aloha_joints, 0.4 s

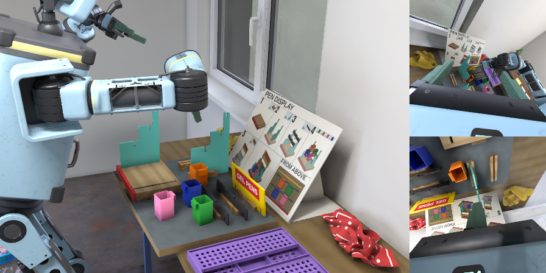R joints 110 22 -92 101 -106 79 -100, 515 -32 265, 34 9 -94, -4 100 9, 0. L joints 40 69 17 138 -82 60 33, 391 249 505, 65 -69 -31, -57 -72 40, 110. Torso joints 474. Base. Camera -66 -1401 804, 38 85 -38, 92 -40 1
[0.694, 1.207, 0.289, 2.413, -1.434, 1.040, 0.581, 1.00, 1.922, 0.379, -1.612, 1.761, -1.854, 1.386, -1.748, 0.00, 0.474, 0.000, 0.000, 0.000]

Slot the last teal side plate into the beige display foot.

[0.693, 1.206, 0.290, 2.412, -1.433, 1.041, 0.579, 1.00, 1.899, 0.337, -1.596, 1.590, -1.840, 1.323, -1.878, 0.36, 0.474, 0.000, 0.000, 0.000]
